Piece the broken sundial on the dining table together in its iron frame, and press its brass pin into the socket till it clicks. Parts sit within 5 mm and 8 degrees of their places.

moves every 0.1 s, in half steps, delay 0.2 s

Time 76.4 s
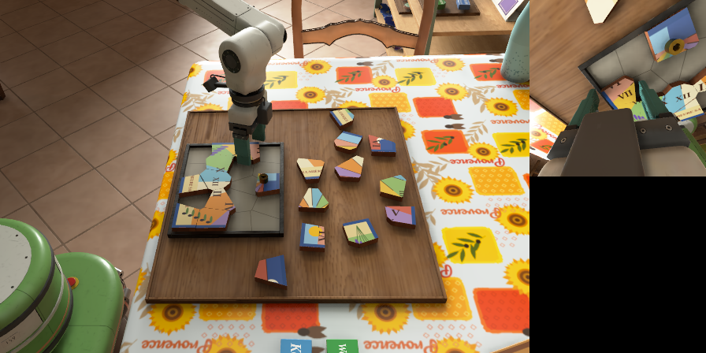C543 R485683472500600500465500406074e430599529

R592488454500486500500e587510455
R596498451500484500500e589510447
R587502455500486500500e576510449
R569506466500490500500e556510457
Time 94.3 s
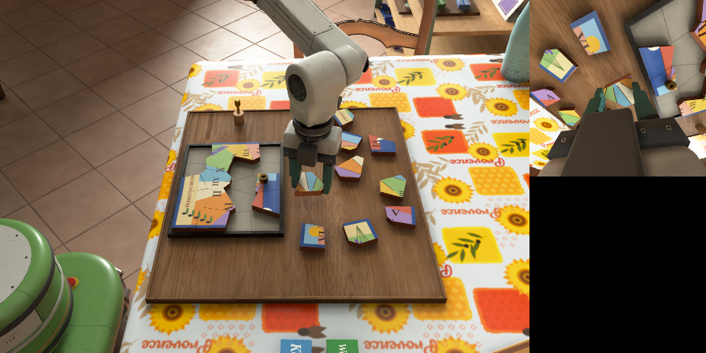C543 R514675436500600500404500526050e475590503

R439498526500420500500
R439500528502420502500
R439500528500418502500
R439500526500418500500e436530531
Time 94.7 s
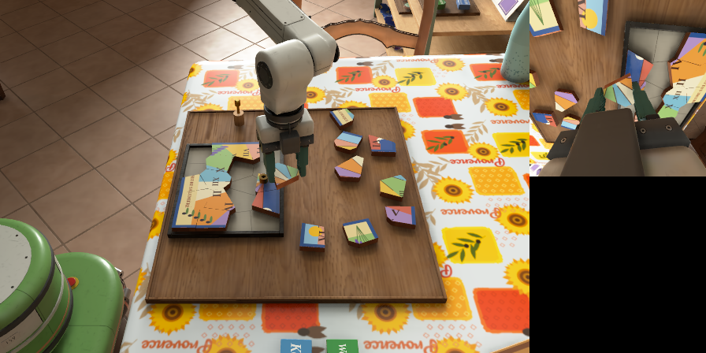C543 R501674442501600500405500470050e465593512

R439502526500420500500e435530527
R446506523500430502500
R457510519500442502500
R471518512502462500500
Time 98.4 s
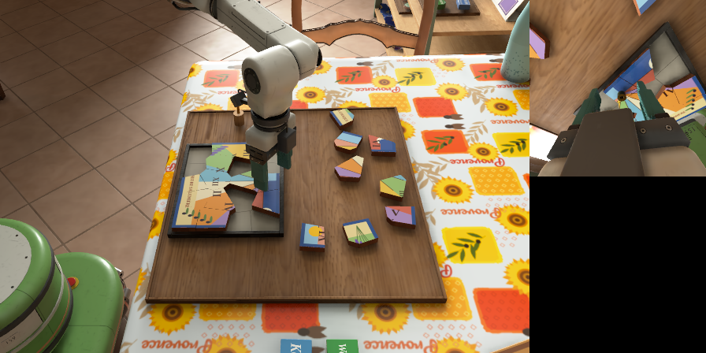C543 R496678445500600500441500419067e456603513

R603498467498546498500e566480438
R601500468500546498500
R601500468500546498500
R603500469498546498500
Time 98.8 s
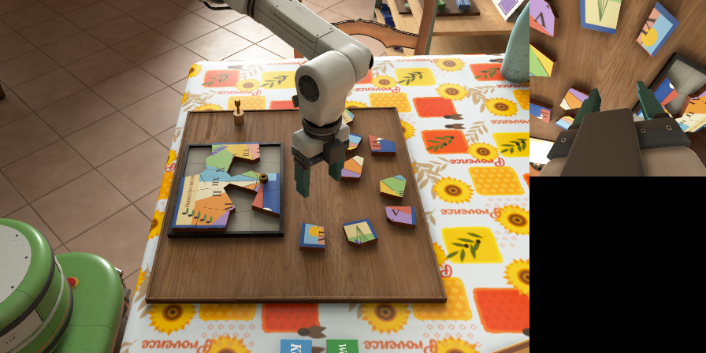C543 R521678437499600500415499448067e472598501

R600500470500546498500
R590502472500542498500
R575506475500534500500
R554510485500526498500
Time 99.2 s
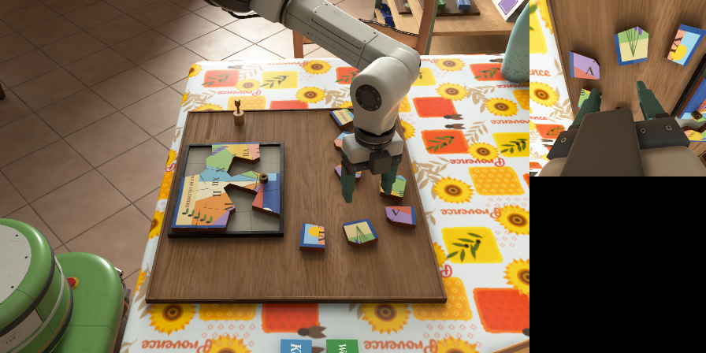C543 R543678430500600500402500479067e484595483

R537512489500518498500
R521514496
R506514499
R500510502
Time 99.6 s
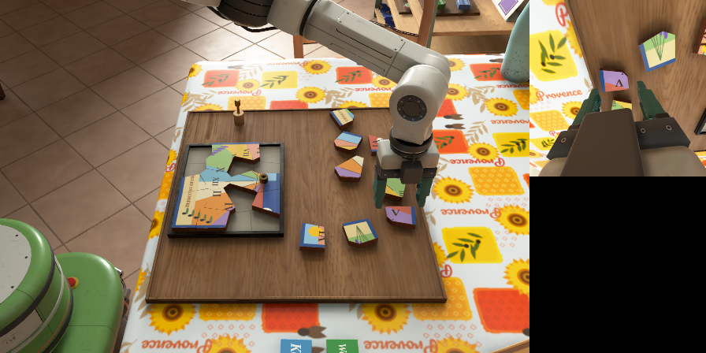C543 R555680426500600500400500500067e489594468

hold
hold
hold
R500508500
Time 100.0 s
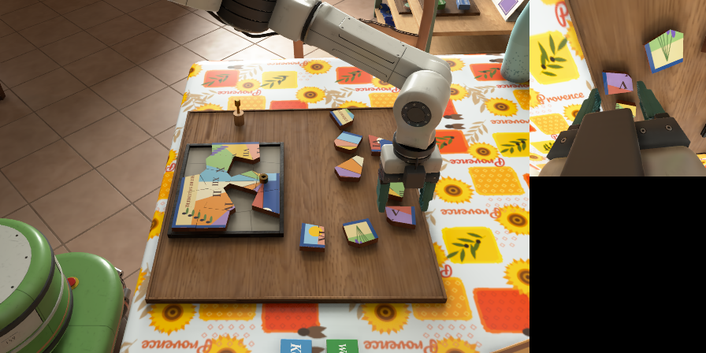C543 R556682426500600500400500500067e489595465

R498518502500498500500
R498522502
R500516502
R500508500
hold
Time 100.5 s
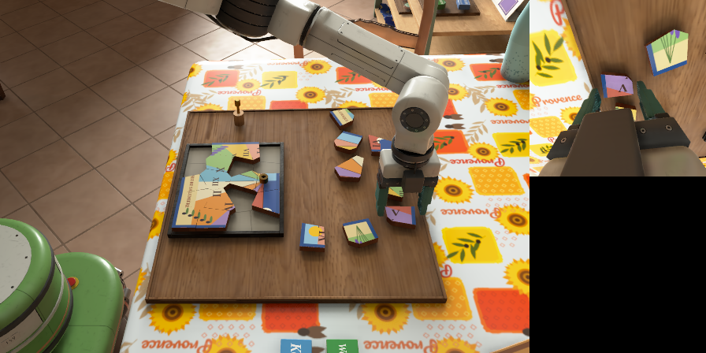C543 R556685426500600500400500499067e489597464

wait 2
R500500500500500500460
R500500500500500500460
R498500498500500500460
R498498498500500500460
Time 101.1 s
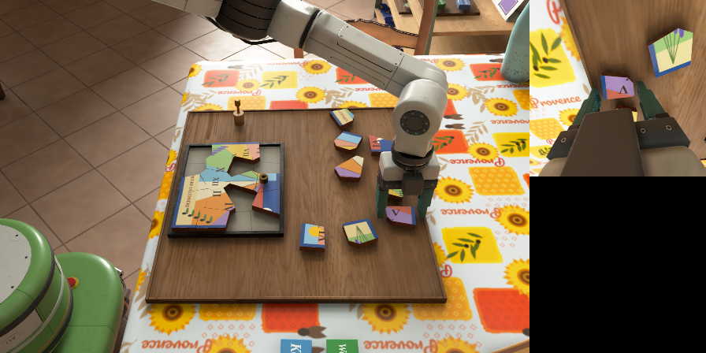C543 R556686426500600500400500499067e489597463

R500498500500500500460
R500498502500500500490
R500488500500500500490
R500472500500500500490e504480517
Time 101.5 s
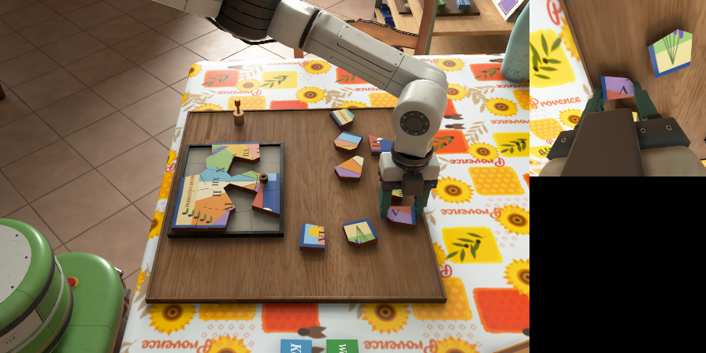C543 R556686426500600500400500499054e489597463

R488458499500508500500
R462456498500522500500
R433466498500538500500
R413478498500550500500
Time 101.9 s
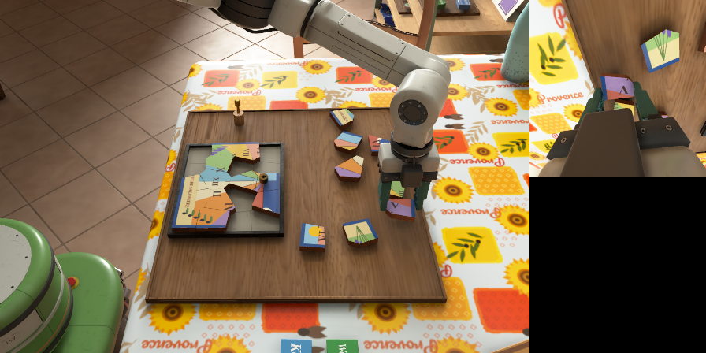C543 R554680426500600500400500504054e489594467

R399490495500556502500e472496572
R395496494500558502500e474494562
R395500496500560502500e476496554
R395500494500560502500e476498546
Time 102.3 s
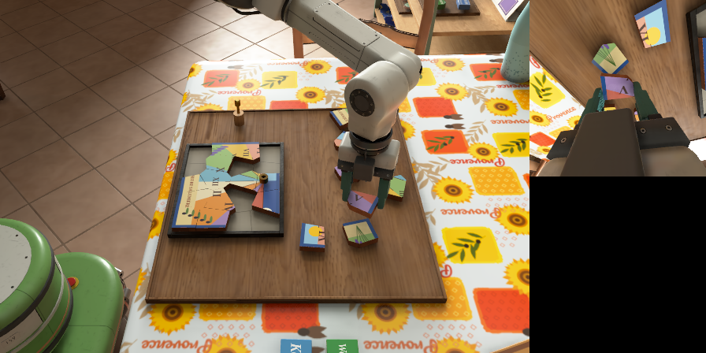C543 R535676425501600500408501539054e485593484

R395500494500560502500e479494539
R397500494500560500500
R397500494500560500500
R397500494502558502500
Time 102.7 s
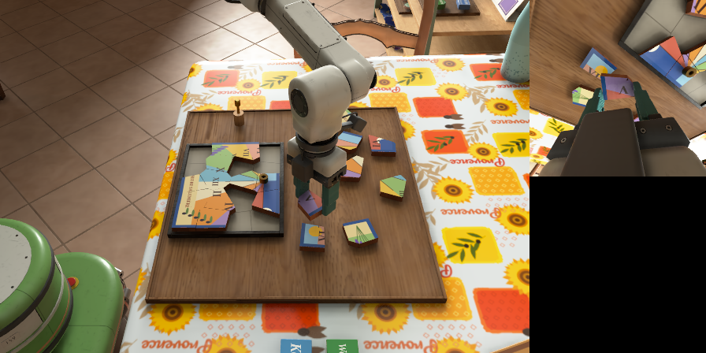C543 R513676424501600500434501575054e480592495

R403502494502554502500
R417504495500548500500
R433506496500538500500e501492504
R451510498500528502500e502496500
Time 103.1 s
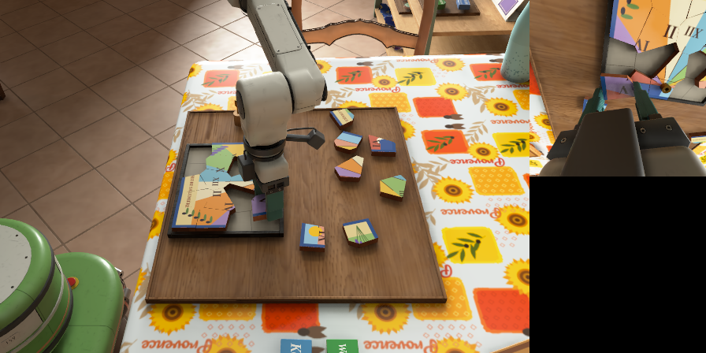C543 R492677423501600500470500595054e477590500

R472512498500516502500e503500497
R488514499e501504496
R498512500500502500500e498506498
R500506500
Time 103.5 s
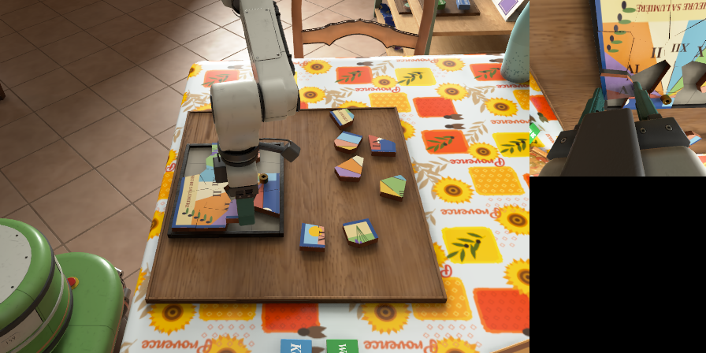C543 R483679423500600500487500599054e477590500

hold
hold
R500502500
R500506500
R500512500
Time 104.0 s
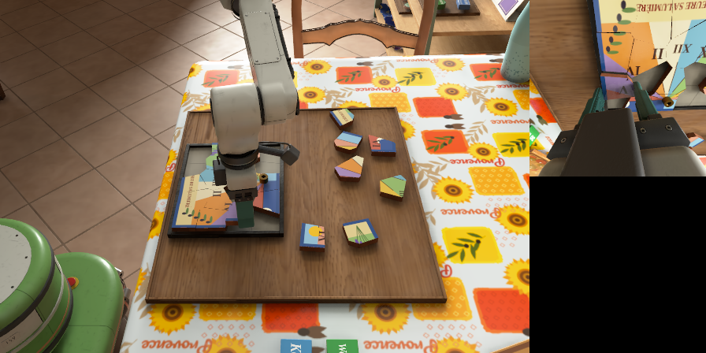C543 R483680423500600500488500599054e477590500

R500516500
R500516500
R500514500
R500508500
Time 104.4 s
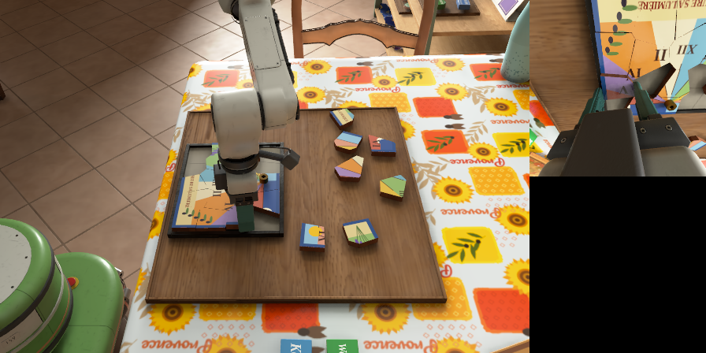C543 R483683423500600500488500599054e476592499

hold
hold
R500500500500500500510
R500500500500500500506
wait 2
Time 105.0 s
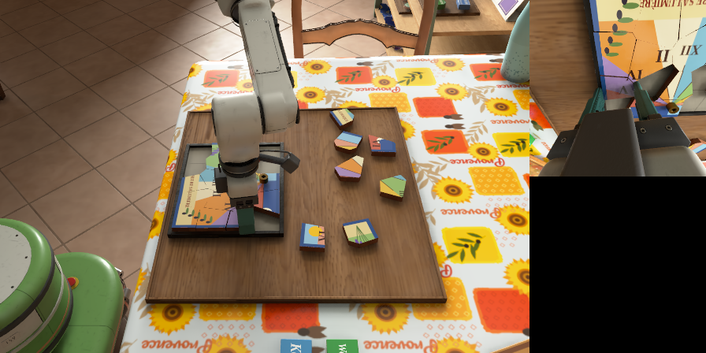C543 R483685423500600500488500599054e476593499

hold
hold
R498492500
R498478500
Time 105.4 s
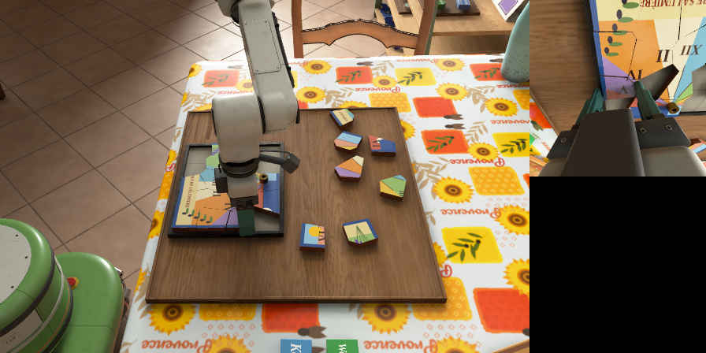C543 R483685423500600500488500599060e476593499

R513470495500506500500
R540470484500516500500
R567480473500526500500
R587488467500536500500
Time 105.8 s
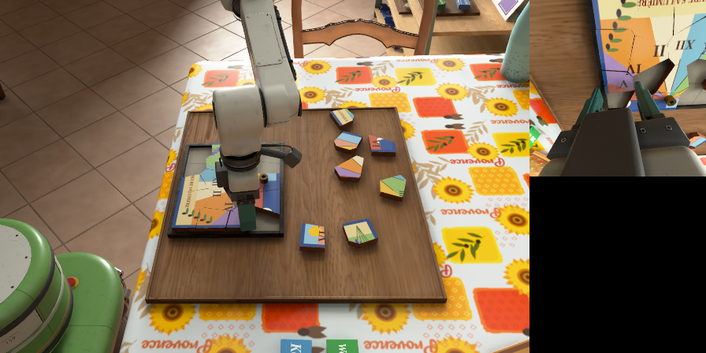C543 R485680422500600500491500600060e477591499

R589496466500536500500
R580502470500532500500
R562506476500526500500
R545508483498520500500
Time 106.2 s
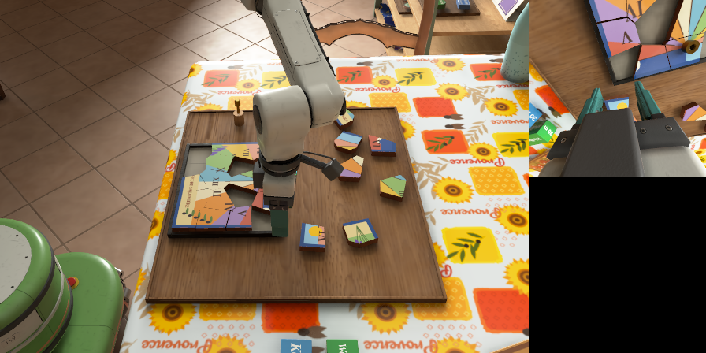C543 R500678416500600500512500599060e484586490

R527512487498512498500
R511514496
R502512498
R500506500500500500500
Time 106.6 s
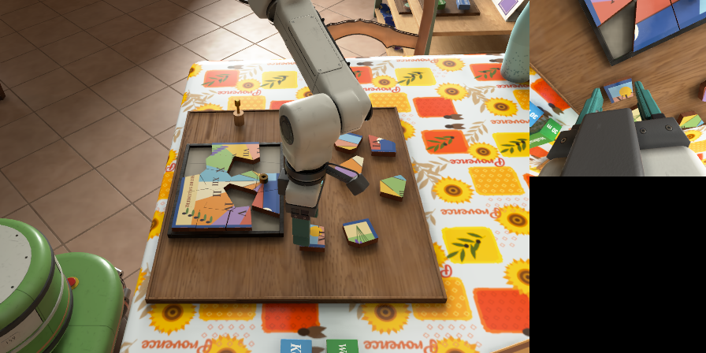C543 R511681412500600500527500596060e487587484

hold
hold
R500508500500500500507
R500518500500502500500
R500520500
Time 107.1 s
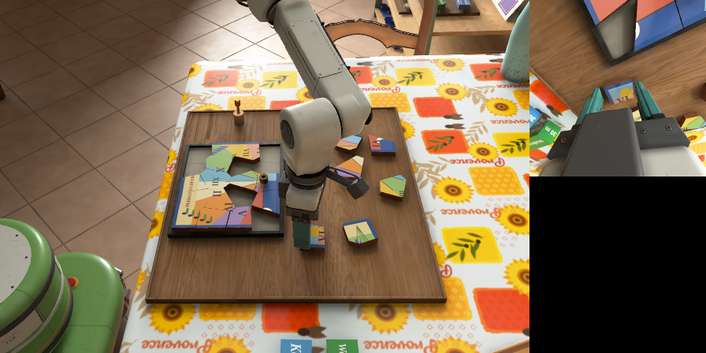C543 R511682412500600500528500596060e487588483

R500516500
R500510500
hold
hold
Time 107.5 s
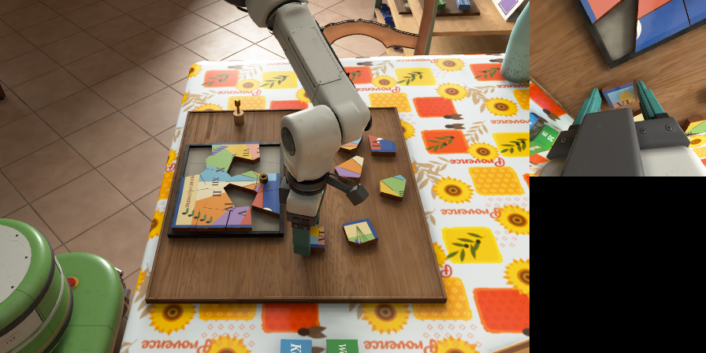C543 R511685412500600500528500596066e486591482

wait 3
R500498502500500500460
R500498500500500500460
R500500500500500500460
hold
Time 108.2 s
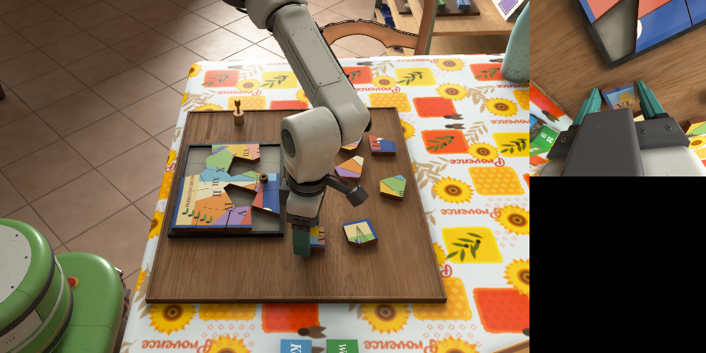C543 R511686412500600500528500596067e486591482

R498500500500500500460
R498500500500500500490
R500488500500500500490e506486501
R500470500500500500490
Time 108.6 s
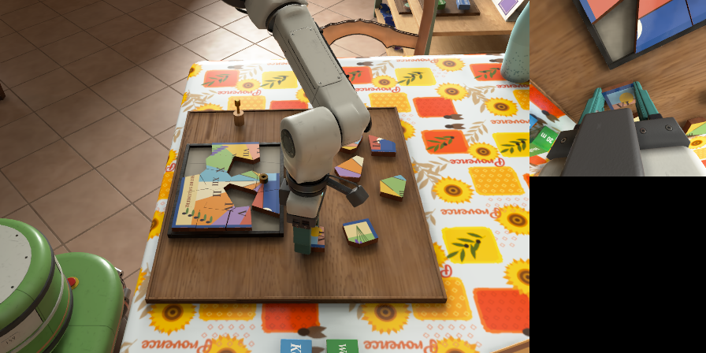C543 R511686412500600500528500596054e486591482

R498456508500488500500
R493456521500466500500
R491466535500446500500
R488480545500430500500
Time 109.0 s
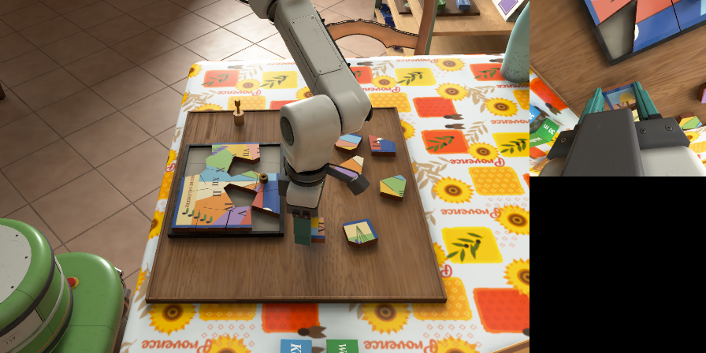C543 R511680413500600500522500598054e487587484

R489492551500420500500e471504549
R487498552500418500500e470506547
R487500552500418500500
R487500552500418500500
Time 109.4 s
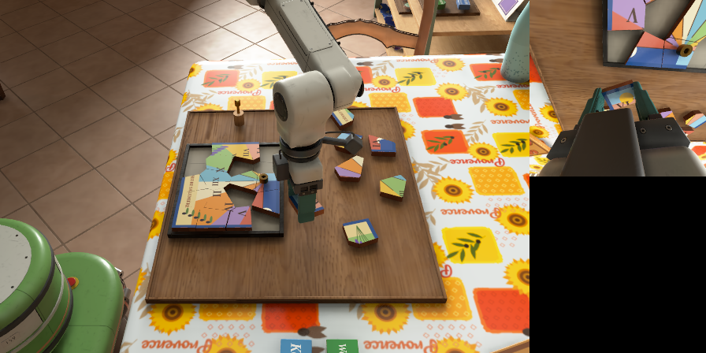C543 R509676423501600500470500595054e482587494

R487498552500420500500
R487498550500420502500
R487500550500418502500e459514538
R489500553502418500500
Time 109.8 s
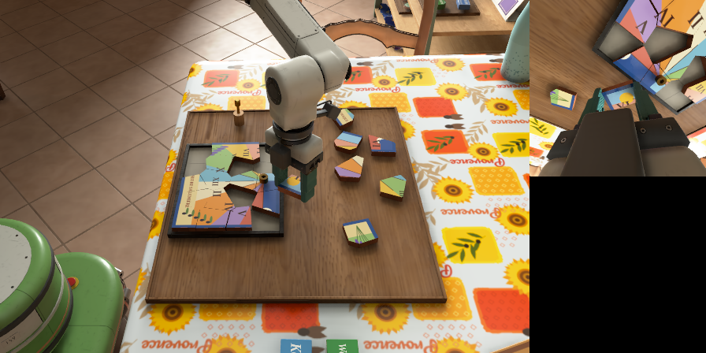C543 R506676434501600500421501561054e474590504

R489500553502418500500
R487500550500418500500
R487498550500418500500
R487498552500420500500
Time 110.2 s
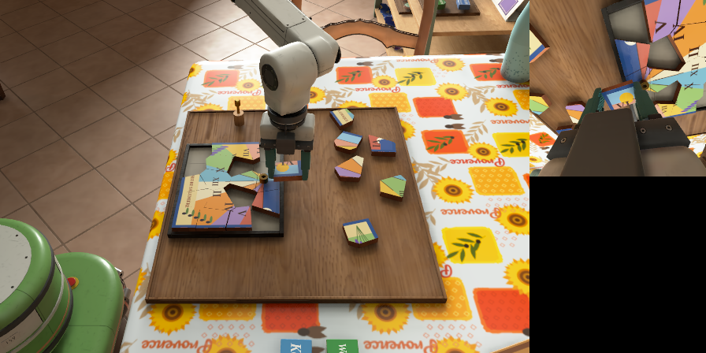C543 R503676446500600500400500505054e464593513

R487500552500420500500
R487500552502418500500e448518524
R487500550502418500500e449518520
R487500550500418500500e445520517
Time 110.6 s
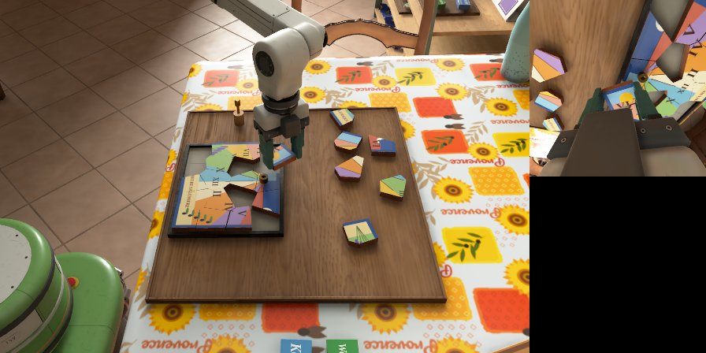C543 R501676457500600500415500448054e452599519

R488502548500424500500
R491502543500434500500
R493506533500448500500
R495510525500462500500
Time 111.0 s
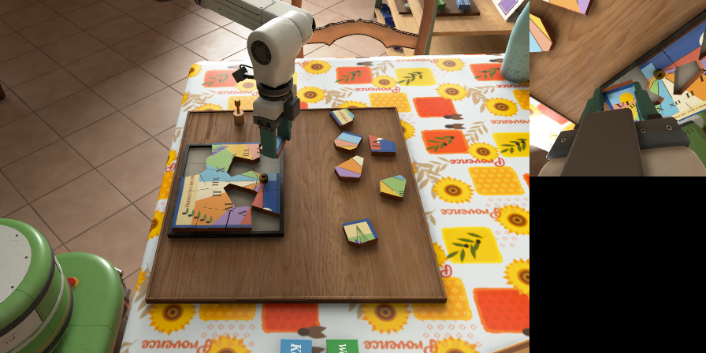C543 R498677467500600500458500409054e440603523

R497514516500476500500
R499514506
R498512500
hold
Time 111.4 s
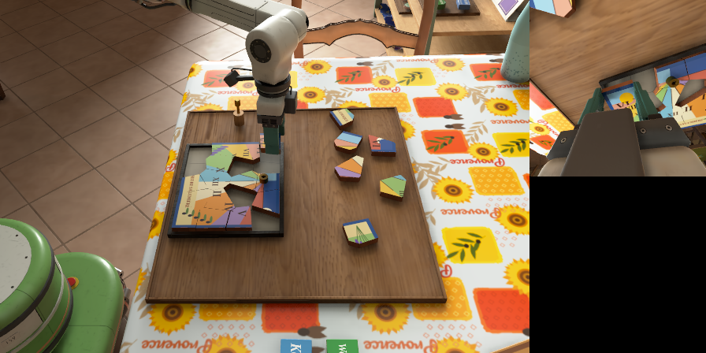C543 R498679472500600500481500402054e434607524

hold
hold
R498502500
R498506500
R498512500
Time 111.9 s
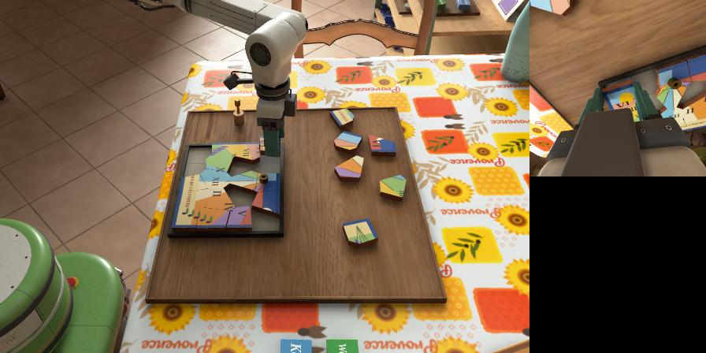C543 R497680472500600500481500402054e434607523

R500516500
R500516500
R500514500
R500508500
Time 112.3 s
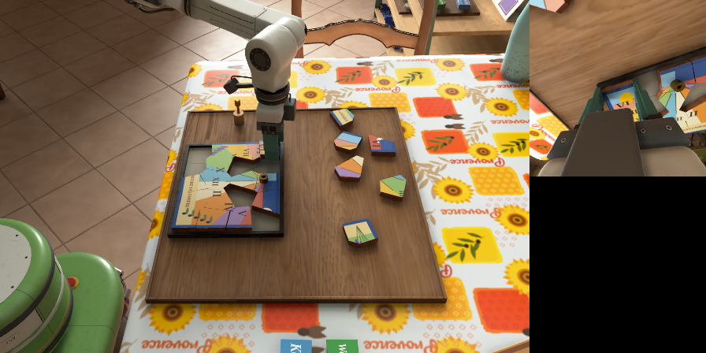C543 R497683472500600500481500402054e433609523

hold
hold
R498500500500500500513
hold
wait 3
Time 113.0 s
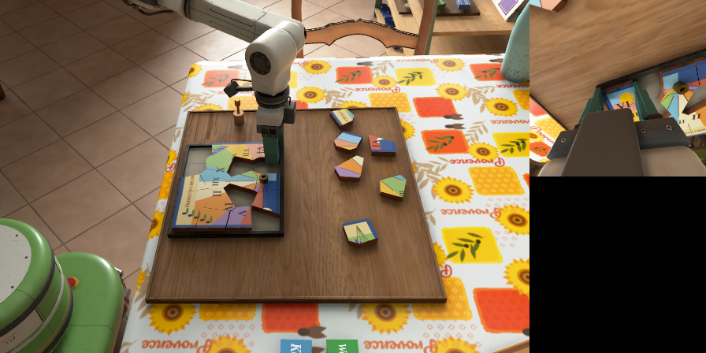C543 R497685472500600500481500402054e433609522

hold
R500492500
R500478500
R516470503500504500500
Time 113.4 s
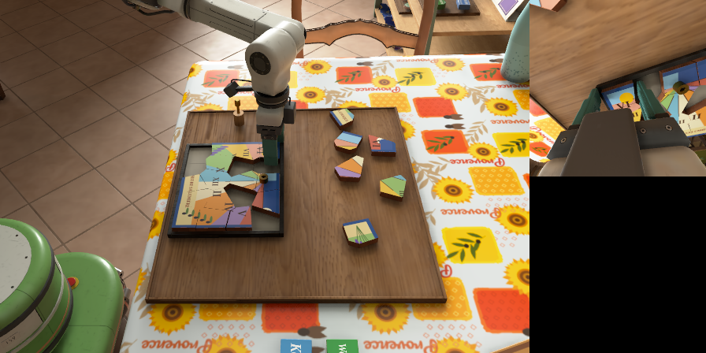C543 R497685472500600500481500402067e433609522

R541472507500508500500e538476502
R569480513500514500500
R588486517500520500500
R598492519500522500500
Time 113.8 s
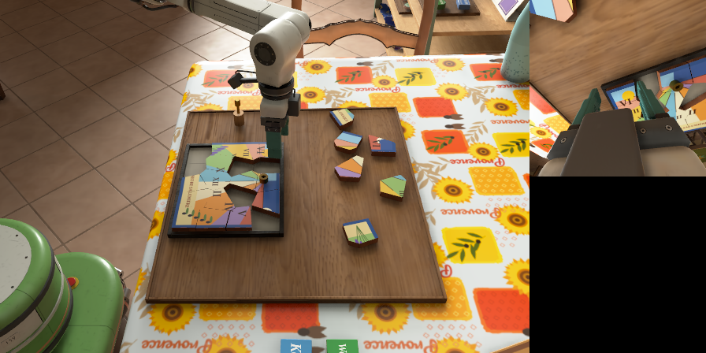C543 R499681472500600500479500402067e436606523

R602498520500522500500
R596502519500522500500
R583504516500518498500e562482466
R565506512500514498500
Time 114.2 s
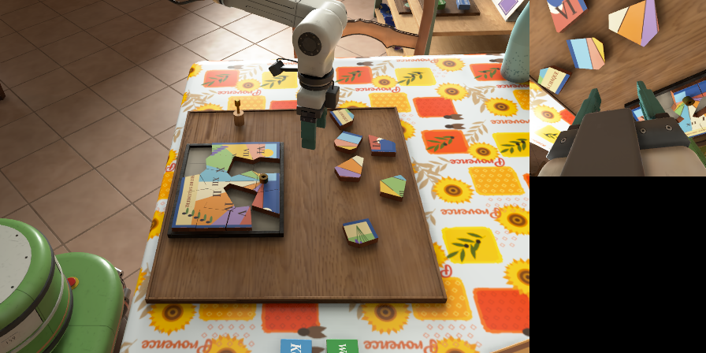C543 R521678476499600500464499407067e452602517

R547508510500510498500
R529512506500506498500
R512514503
R502512500
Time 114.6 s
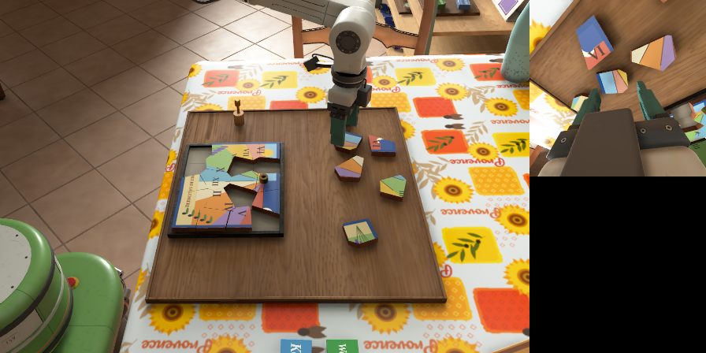C543 R536680479499600500454499411067e462600510

hold
hold
hold
R500510502
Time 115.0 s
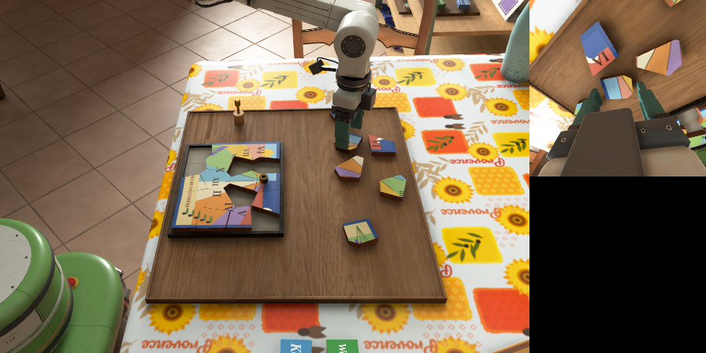C543 R537682479500600500453500412067e463600509

R500520502
R500522502
R500516500
hold
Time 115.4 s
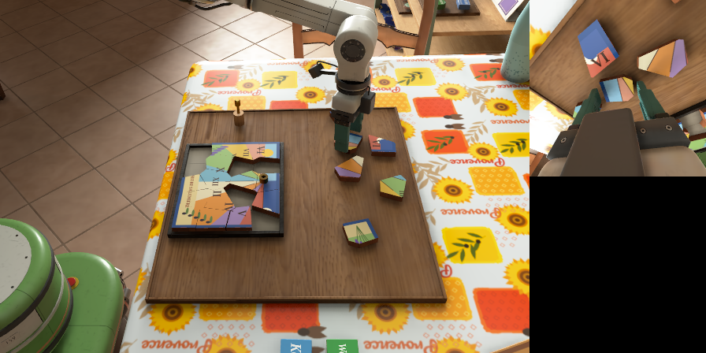C543 R537685479500600500453500412067e463601508

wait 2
R500500500500500500460
R500500500500500500460
R498500500500500500460
hold
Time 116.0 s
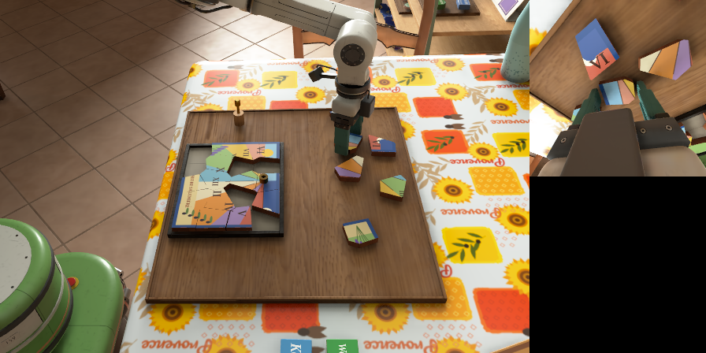C543 R537686479500600500453500412067e463602507

R500500500500500500460
R500498500500500500490
R500488500500500500490
R500470500500500500490
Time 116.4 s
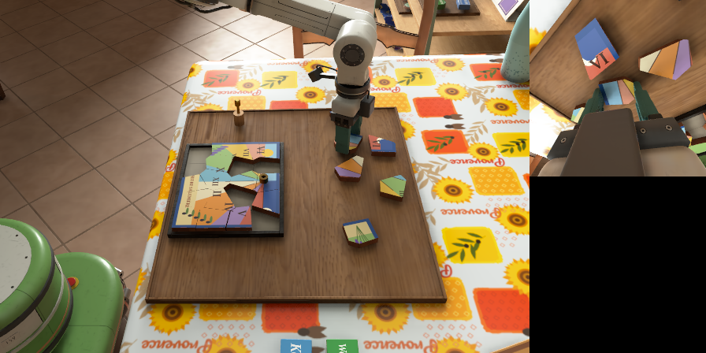C543 R537686479500600500453500412055e463603507

R487458495500508500500
R466458485500524500500e481478531
R442466473500542500500e470482536
R424478465500556502500e463488537
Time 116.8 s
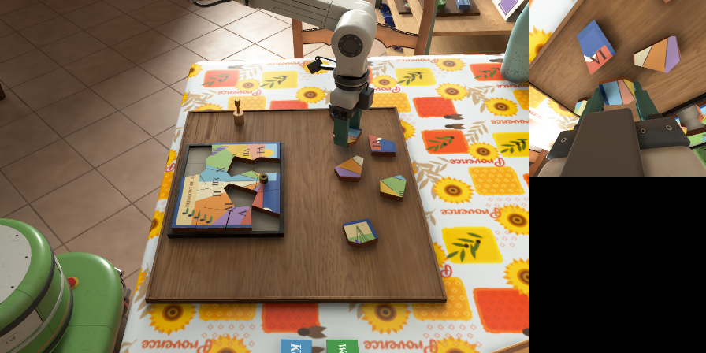C543 R535680479501600500449500414055e462601510

R412490461500564502500e460494534
R409496458500566502500e463494531
R409500458500566500500e468492526
R411502458500566500500
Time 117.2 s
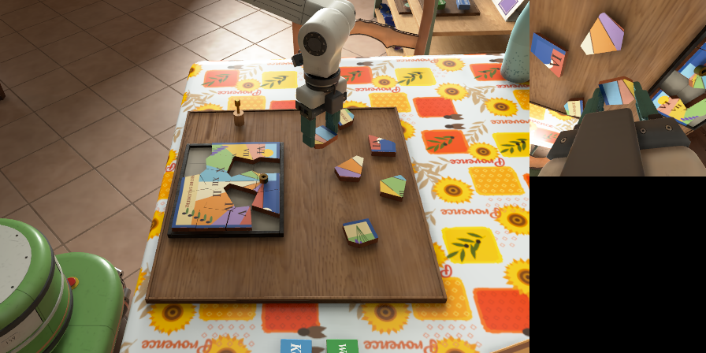C543 R521676472500600500422500437055e455598518

R417502460500562502500
R428504464500554502500
R442506473500542502500
R459510481500532500500
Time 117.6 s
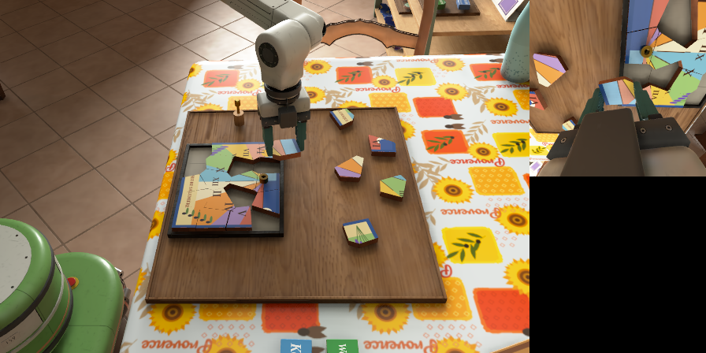C543 R501677463500600500401500485055e449596523

R476512489500520500500
R489514496
R498512500
R500506500
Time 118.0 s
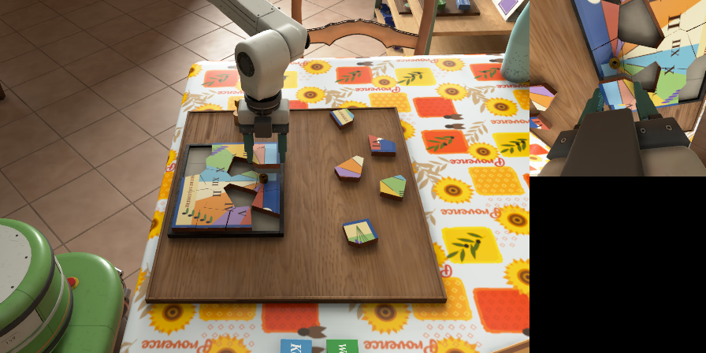C543 R493679459500600500400500506055e447596524

hold
hold
R500502500
R500504500
R500510500
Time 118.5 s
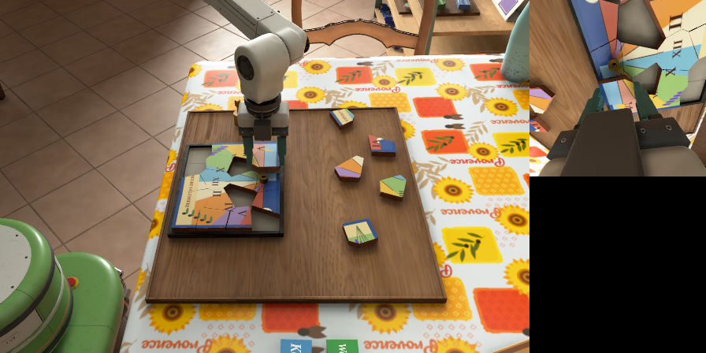C543 R493680459500600500400500506055e447596524

R500516500
R500518500
R500514500
R500508500
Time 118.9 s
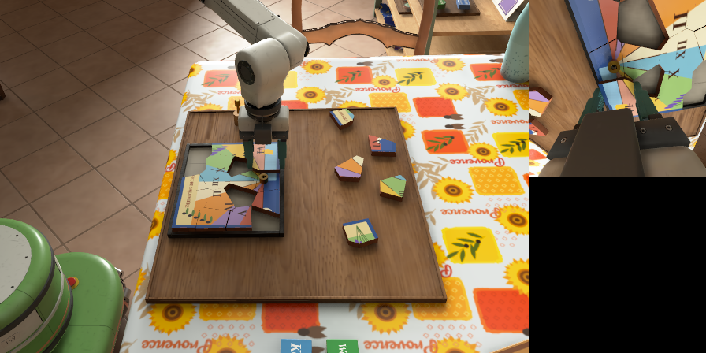C543 R493683459500600500400500506055e447598523

hold
hold
R500500500500500500512
hold
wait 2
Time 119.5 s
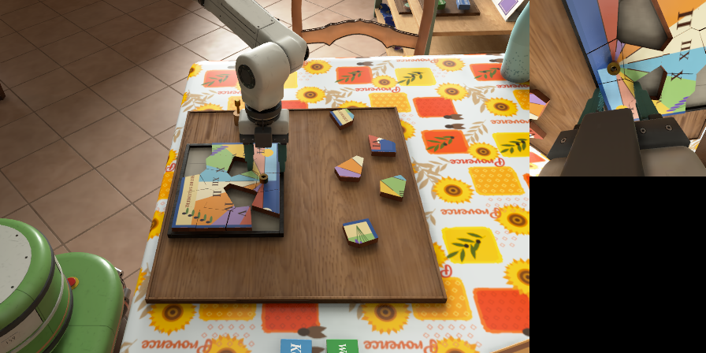C543 R493685460500600500400500506055e446599523

hold
hold
R500496500
R500484500
R504472499
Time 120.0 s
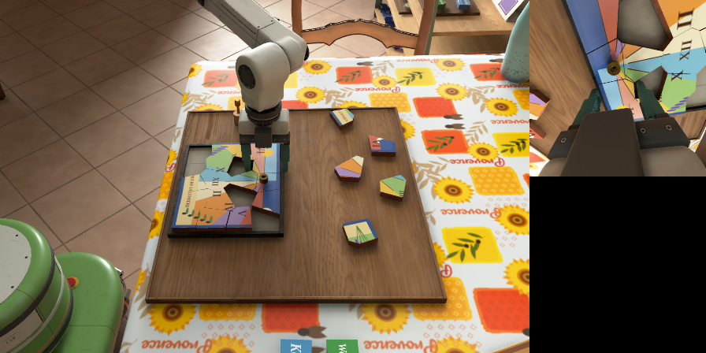C543 R493685460500600500400500506067e446599523

R527470498500504500500
R556476498500508500500
R584484498500512500500
R599492495500512500500e565486463
